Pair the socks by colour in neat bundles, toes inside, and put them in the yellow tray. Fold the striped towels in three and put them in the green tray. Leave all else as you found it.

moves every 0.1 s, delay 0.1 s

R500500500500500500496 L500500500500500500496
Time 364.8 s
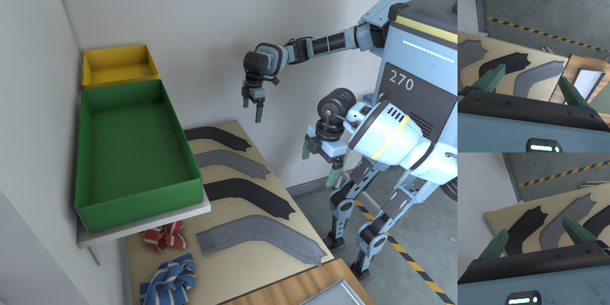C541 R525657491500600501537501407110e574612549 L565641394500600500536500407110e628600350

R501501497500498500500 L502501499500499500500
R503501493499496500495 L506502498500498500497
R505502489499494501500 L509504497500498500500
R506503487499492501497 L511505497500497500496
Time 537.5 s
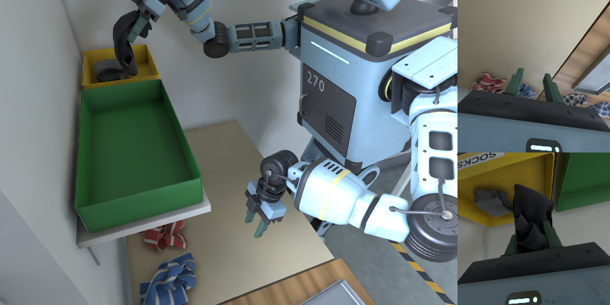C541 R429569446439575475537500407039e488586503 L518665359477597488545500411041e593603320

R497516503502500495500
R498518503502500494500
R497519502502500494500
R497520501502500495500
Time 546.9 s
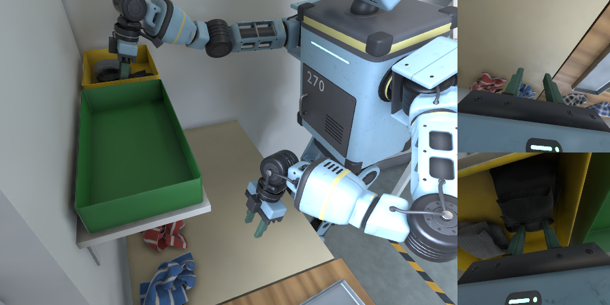C541 R420600443472595489537500407035e490581490 L518665359477597488545500411041e593603320

R502496501
R501492501500500499503
R500486502
R500483502500500500505
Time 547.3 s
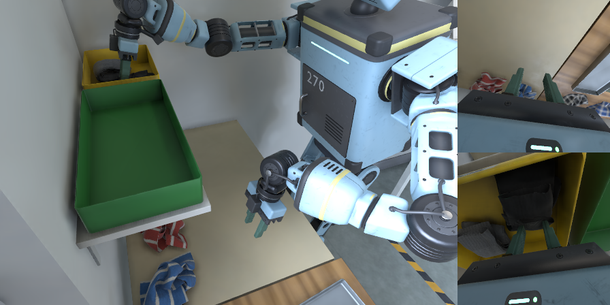C541 R420596443473596489537500407038e490579490 L518665359477597488545500411041e593603320

R501482502
R501483503500500500507
R503484503
R505485503500500500508
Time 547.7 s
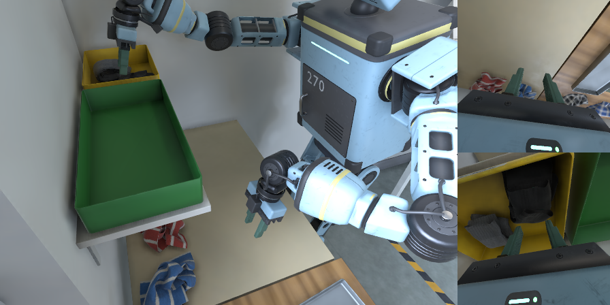C541 R421589444473596489537500407047e490573489 L518665359477597488545500411041e593603320

R507486505
R509485506500500500507
R510487506
R510489506500500500508
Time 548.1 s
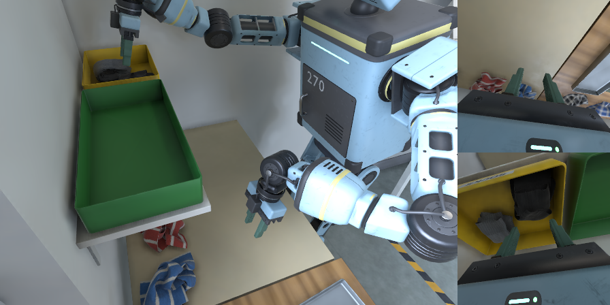C541 R425582447473596489537500407062e490573492 L518665359477597488545500411041e593603320

R508492504
R505495502
R502497501
hold
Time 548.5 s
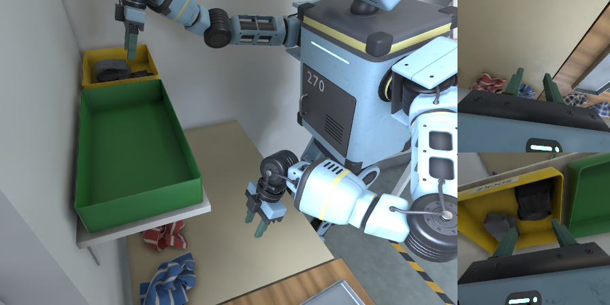C541 R427580448473596489537500407070e490573493 L518665359477597488545500411041e593603320

R500500500
hold
R500500500500500501497
R503498498499500503500
R506497496498500506500e497510511
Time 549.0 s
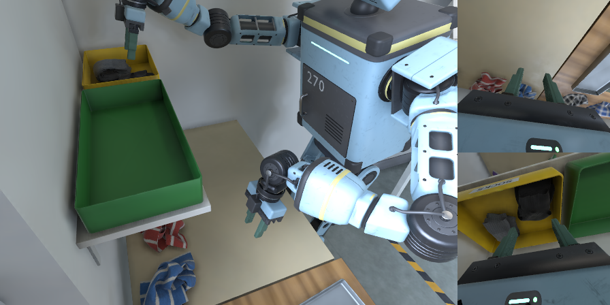C541 R427579448472595489537500407067e489575494 L518665359477597488545500411041e593603320

R509497494497500508500e497513516
R512497492496500510497e497514517
R514496490496500511500e498513517
R516496489496500511500e498511517
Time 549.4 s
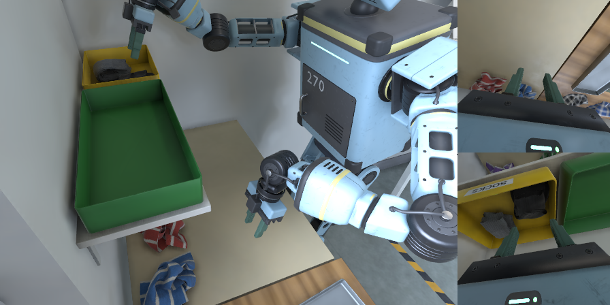C541 R432578445459590484537500407064e488580501 L518665359477597488545500411041e593603320

R517496488495500512500e499509517
R518496488495500512496e500507516
R518496488495500512500e500503515
R518499488496500511500e499502513
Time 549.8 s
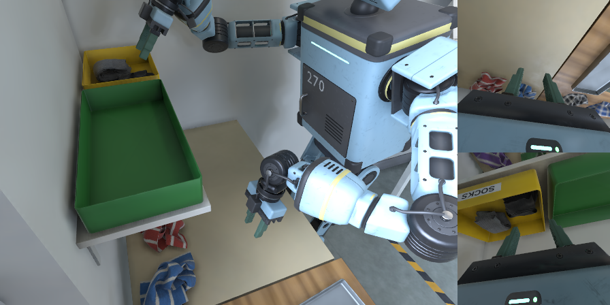C541 R440576440443579478537500407060e487583508 L518665359477596488545500411041e593603320

R518500487496500510500e500504507
R519499486496500510496
R521501485496500510500
R523504484497500510500
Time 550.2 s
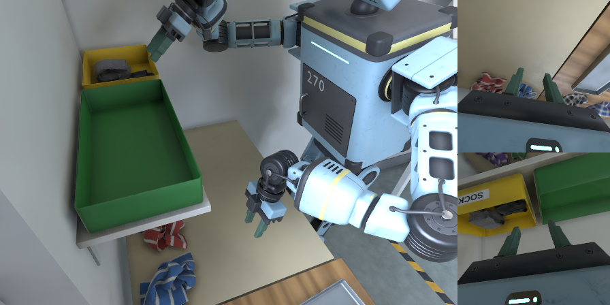C541 R449576434431568473537500407056e488586510 L518665359477597488545500411041e593603320

R523505484497500510500
R523505484496500509496
R523507485496500509500
R521508486497500508500
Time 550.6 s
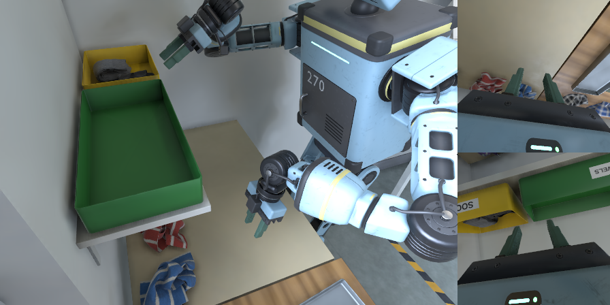C541 R459578427422555469537500407052e488591506 L518665359477597488545500411041e593603320

R517509488498500507500
R515511490498500506496
R512515492499500502500
R511517494501500498500
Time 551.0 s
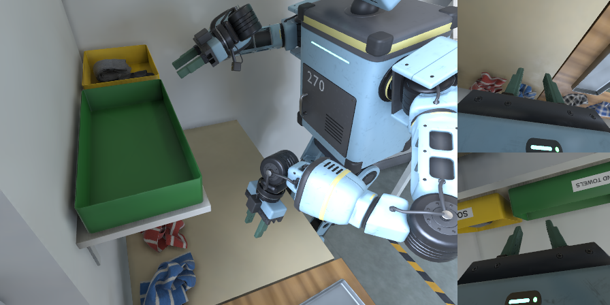C541 R467583422418546467537500407048e489595503 L518665359477597488545500411041e593603320

R510522495502500497500e502508495
R510527495501500497497e502511497
R509530496501500497500e503515499
R508532496501500497500e505517500
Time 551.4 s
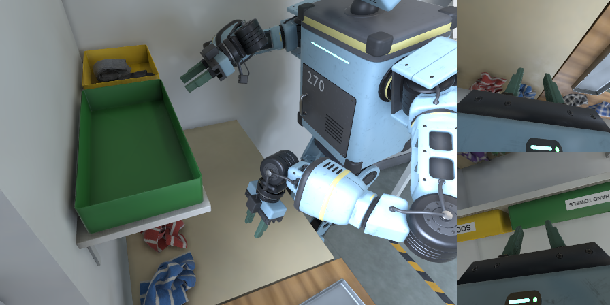C541 R472593420420550468537500407045e490600502 L518665359477597488545500411041e593603320

R507534496501500498500e506518501
R507536496501500498496e506519502
R506536498501500497500e506518503
R504534498501500497500e506517504
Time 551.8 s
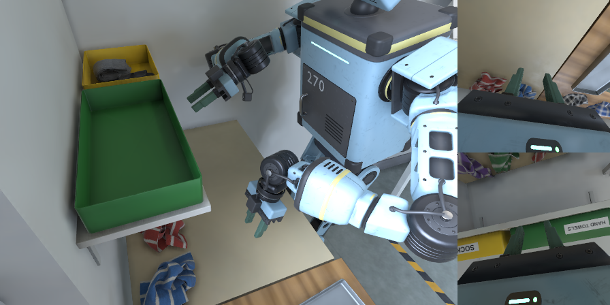C541 R475609419421553469537500407041e493608503 L518665359477597488545500411041e593603320

R503533499501500497500e506515504
R502531500501500497500
R501529500502500495500
R500529501502500494500
